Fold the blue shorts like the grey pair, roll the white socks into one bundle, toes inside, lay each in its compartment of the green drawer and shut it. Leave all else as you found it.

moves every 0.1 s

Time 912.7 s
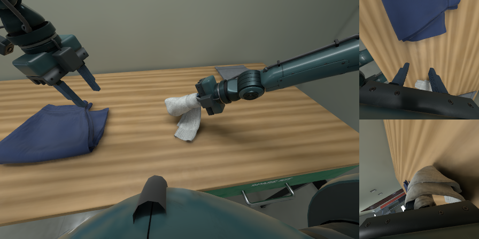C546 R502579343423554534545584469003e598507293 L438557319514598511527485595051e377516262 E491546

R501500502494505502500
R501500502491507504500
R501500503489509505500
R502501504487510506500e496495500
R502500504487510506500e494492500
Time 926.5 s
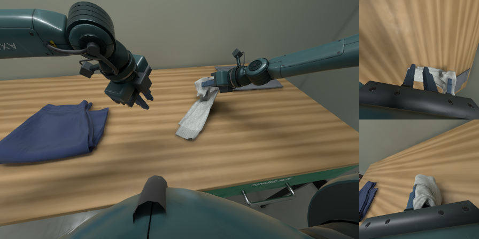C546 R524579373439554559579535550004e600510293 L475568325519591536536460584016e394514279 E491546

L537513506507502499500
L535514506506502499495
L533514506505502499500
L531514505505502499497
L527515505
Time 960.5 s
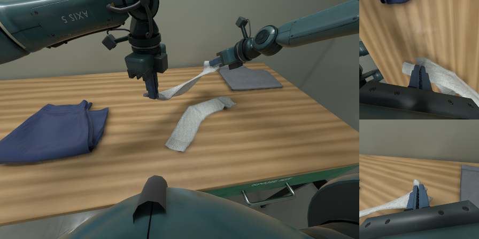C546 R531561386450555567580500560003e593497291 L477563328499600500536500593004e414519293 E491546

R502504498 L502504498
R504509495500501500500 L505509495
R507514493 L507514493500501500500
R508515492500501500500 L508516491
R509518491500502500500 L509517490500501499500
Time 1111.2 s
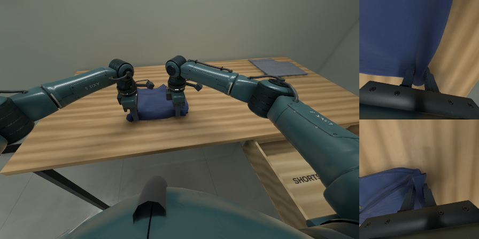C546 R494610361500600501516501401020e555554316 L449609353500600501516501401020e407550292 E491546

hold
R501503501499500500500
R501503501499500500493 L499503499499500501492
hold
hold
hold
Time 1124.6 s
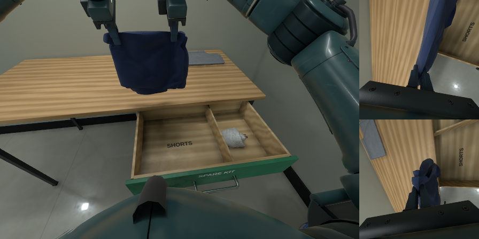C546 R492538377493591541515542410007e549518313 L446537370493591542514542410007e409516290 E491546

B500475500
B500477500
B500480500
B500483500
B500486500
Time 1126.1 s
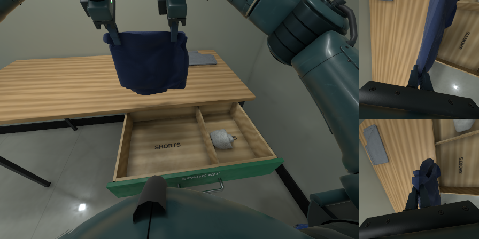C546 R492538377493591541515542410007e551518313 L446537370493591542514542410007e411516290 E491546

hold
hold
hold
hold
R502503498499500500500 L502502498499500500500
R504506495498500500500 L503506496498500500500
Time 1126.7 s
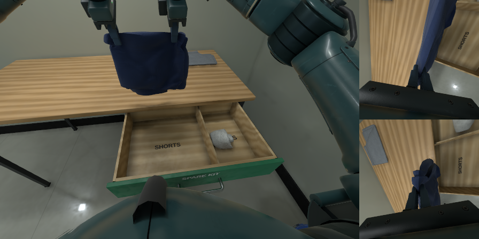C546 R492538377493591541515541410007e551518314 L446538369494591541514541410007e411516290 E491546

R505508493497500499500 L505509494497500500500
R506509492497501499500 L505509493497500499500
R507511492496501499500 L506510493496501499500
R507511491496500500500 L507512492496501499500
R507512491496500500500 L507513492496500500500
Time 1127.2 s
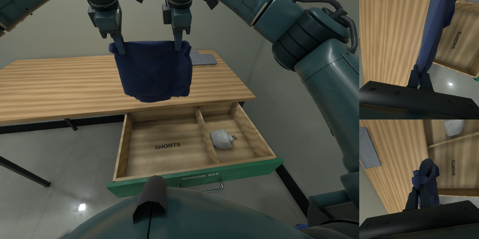C546 R495544373494594534515535407007e555521314 L450543366495594535514535407007e411518291 E491546

R507513491495501499500 L506513492496500500500
R506514492495501499500 L506513493495501499500
R505513493495501499500 L505514494495501499500
R504513494495500499500 L504513495495500499500
R503513496496500499500 L503513496496500499500
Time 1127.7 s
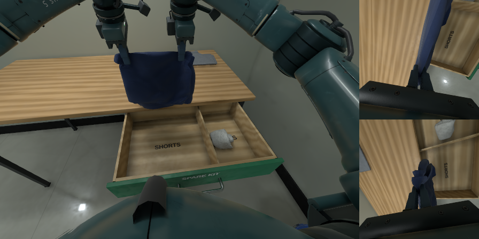C546 R498552369496597525514525404007e558525315 L453551362497597525514525404007e411521292 E491546

R502514498496500499500 L501514498496500499500
R501515499496500499500 L500515499496500500500
R500516499495500499500 L500515499495500500500
R500516499495500499500 L500516499495500499500
R500517500495500499500 L500518499495500499500
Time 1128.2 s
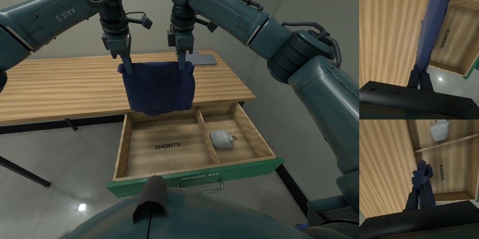C546 R498559368498598518514518403007e557529316 L453559361498598518514518403007e412525293 E491546

R500518500495500499500 L500518500495500499500
R500518500495500500500 L500518500495500499500
R500518500496500500500 L500518500495500499500
R500517500496500499500 L500518500496500500500
R500517500495500499500 L500517500496500500500
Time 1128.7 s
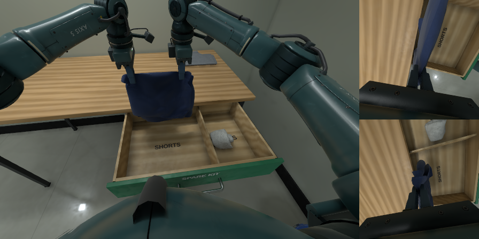C546 R498570368499600508514508401007e555534316 L453570361499600508514508401007e414530295 E491546

R500517500495500499500 L500516500496500499500
R500515501496500499500 L500515500496500499500
R500514500497500499500e498503499 L500514500496500499500
R500512500497500500500 L500511500497500500500
R501508500 L500509500497500500500
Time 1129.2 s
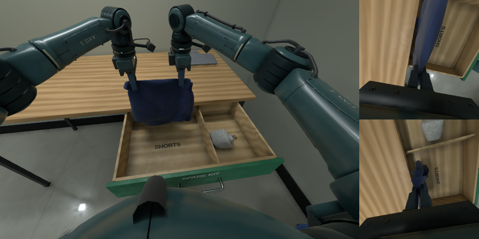C546 R498577368500600501514501401007e553536317 L453577362500600502514502401007e417533296 E491546

R500507500498500500500 L500507500
hold
hold
hold
hold
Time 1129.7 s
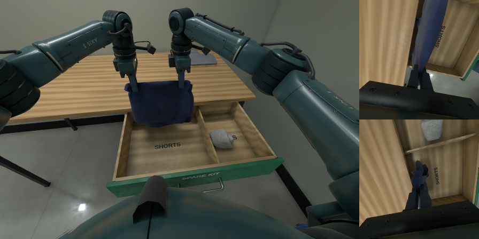C546 R498579368500600500514500401007e552537317 L453579362500600500514500401007e418534297 E491546

L500500500499500500500
hold
hold
hold
hold
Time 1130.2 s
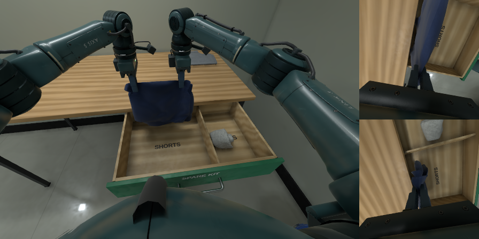C546 R498579368500600500514500401007e552537317 L453579362500600500514500401007e418534297 E491546

hold
hold
hold
R500500500
hold
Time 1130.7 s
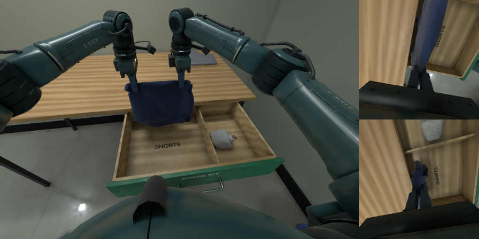C546 R498579368500600500514500401007e552537317 L453579362500600500514500401007e418534297 E491546

hold
hold
hold
hold
hold
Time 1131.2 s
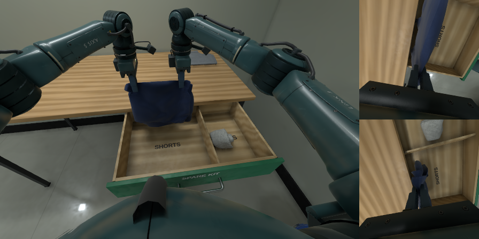C546 R498579368500600500514500401007e552537317 L453579362500600500514500401007e418534297 E491546

hold
hold
hold
hold
hold
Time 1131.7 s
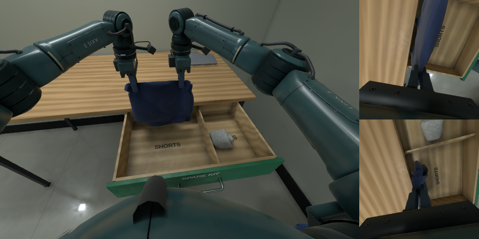C546 R498579368500600500514500401007e552537317 L453579362500600500514500401007e418534297 E491546

hold
hold
hold
hold
hold
hold
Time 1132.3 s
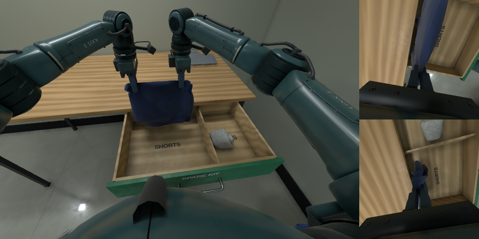C546 R498579368500600500514500401007e552537317 L453579362500600500514500401007e418534297 E491546

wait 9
R500504500 L500504499
R500509500 L500509499
R500513500 L500513500
R501514499 L500514500
R501514497 L500513498
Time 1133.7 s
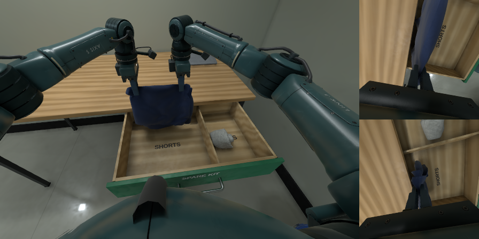C546 R498584368500600500514500401007e553540317 L453584362500600500514500401007e418537297 E491546

R501512495 L500512495
R501511493 L501511492
R501511490 L501511490
R502511488 L501511489
R502511487 L502511488
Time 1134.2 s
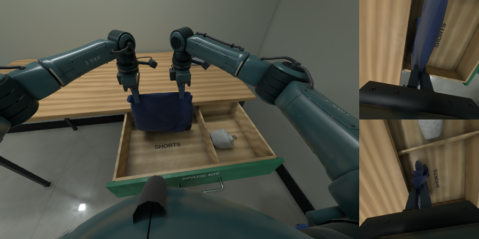C546 R499591364500600500515501401007e557545316 L453590357500600500514500401007e413541295 E491546

R502511488 L502511488
R502513488 L501512488
R502513487 L502512487
R502513486 L502513486
R503513486 L502513486
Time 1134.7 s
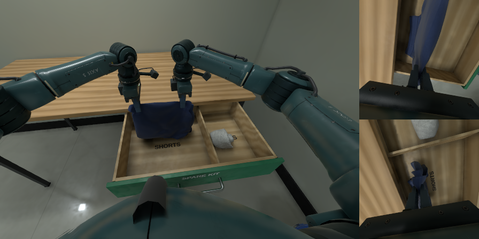C546 R500597357500600501514501401007e563550315 L455597350500600500514500401007e408545293 E491546

R503513486 L502513486
R502514485499500499500e509505497 L502513485
R502514485 L502514485500500500500
R502514484 L502514485
R503514484 L502514485
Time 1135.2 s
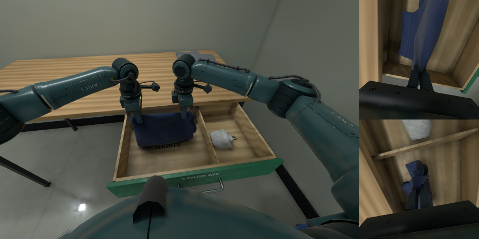C546 R501605349500600500514500401007e568554314 L456605342500600500514500401007e403549290 E491546

R503513485 L502513485
R502514485 L502513485
R502514485 L502514485
R502514485 L502514486
R502513486 L502513486
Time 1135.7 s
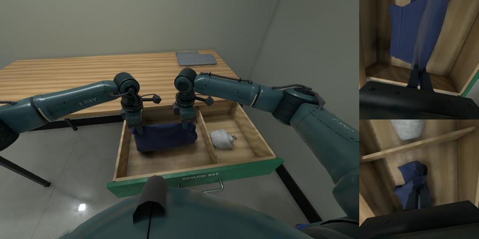C546 R502612342500600500514500401007e572559312 L457612335500600500514500401007e400553287 E491546

R503513486 L502513486
R503514485 L502514486
R502514485 L502514485
R502514485 L502514485
R502514486 L502514486
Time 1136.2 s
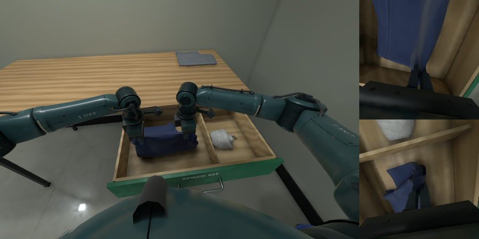C546 R503620333500600500514500401007e575563310 L458620326500600500514500401007e397557285 E491546

R502514486 L502514486
R502514486 L502514486500500500500
R503513487 L502513487
R502512487 L501513488
R502511489 L501511489
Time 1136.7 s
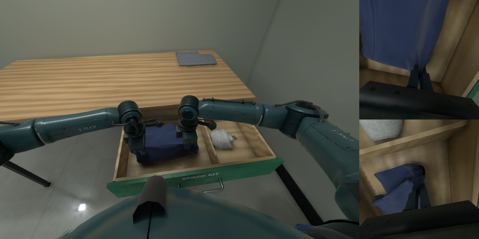C546 R504627326500600500514500401007e577567307 L459627319500600500514500401007e395561283 E491546

R502511489 L501510489
R502509491 L502509490
R501509491 L501509491
R501508492e502501499 L501509492
R501507493 L501508492
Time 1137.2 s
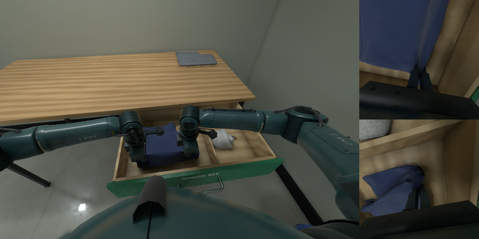C546 R505633321500600500514500401007e579569306 L460632314500600500514500401007e395563281 E491546

R501506494 L501506494
R501505495 L500504496
L500502498
R500501499 L500501499
hold
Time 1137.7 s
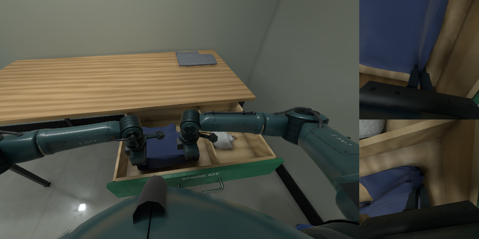C546 R505635319500600500515500401007e579570305 L460634312500600500514500401007e394564280 E491546

hold
R501500500500500500505 L500501499500500500505
R501501499500500500507 L500501499500500500507
R501501498 L500501498
R500500498500500500509 L501500498500500500509
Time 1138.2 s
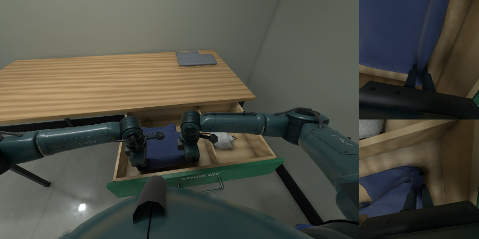C546 R506635318500600500514500401018e580570305 L460635311500600500514500401019e394565280 E491546

R500500497 L501500497
R500500496500500500509 L501499496500500500509
R501499495 L500499495
R501499494500500500509 L500499495500500500508
R501499494 L501499495
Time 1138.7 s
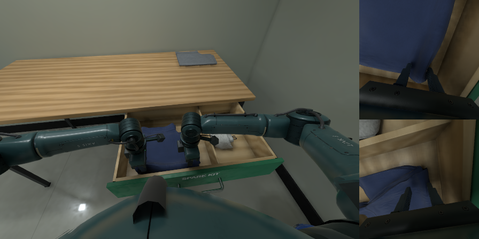C546 R506635316500600500514500401041e580571305 L460634309500600500514500401040e394565280 E491546

R501498495 L501498495
R501495496 L500496496
R500493497 L500493497
R500490498 L501489498
R500487498 L501486498500500500503
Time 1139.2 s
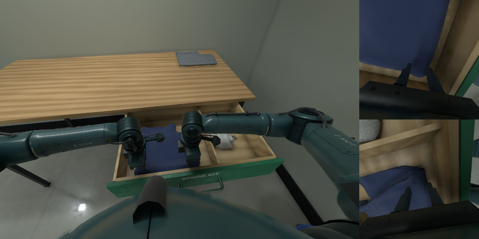C546 R506631314500600500514500401041e581570305 L461631307500600500514500401040e393564279 E491546

R500484498 L500484498
R501483498 L500483498
R501481498 L499482498
R503479499 L498479498
R504476499 L496476498
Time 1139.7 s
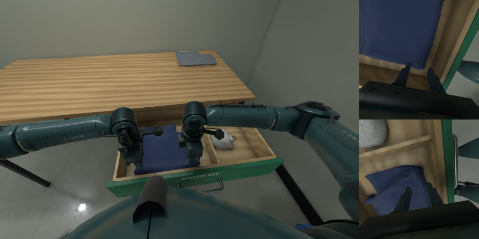C546 R507622313500600500514500401041e582566306 L460622306500600500514500401043e391559280 E491546

R506474499 L495474497
R506472499 L494472498
R507472500 L493472498
R508474500 L493473498
R507477500 L493476497
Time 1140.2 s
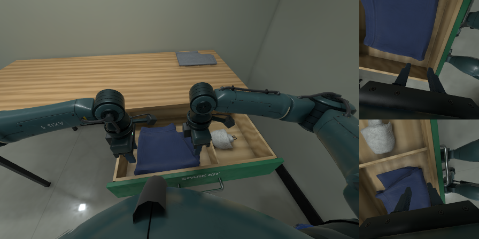C546 R511606313500600500514500401041e585559307 L457606305500600500514500401043e387552278 E491546

R506481500 L495480498
R504485500 L496485499
R502492500 L498492500
hold
hold
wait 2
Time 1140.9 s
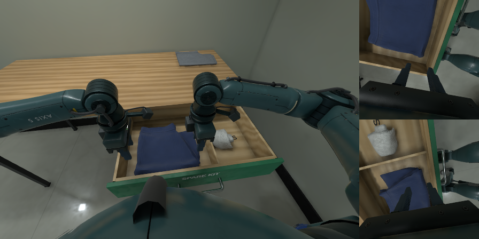C546 R512601313500600500514500401041e587556307 L455600304500600500514500401043e386549278 E491546

R500501492500500500495 L495498498
R500503483500500500488e500498500 L491495496500500500503
R499504476e500501500 L487493495
R499505472500500500490 L485492494
R499506470 L483491493
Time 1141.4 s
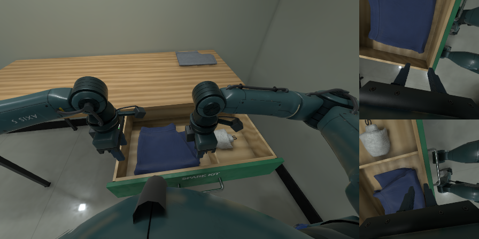C546 R512602303500600500514500401022e587557307 L450598302500600500514500401046e382548274 E491546

R500507471500500500493 L482490493500500500504
R500507474 L480490492e484490481
R499508477500500500495 L478490491500500500504
R499510481 L474489489
R499512485501500500500 L470488486499500500503
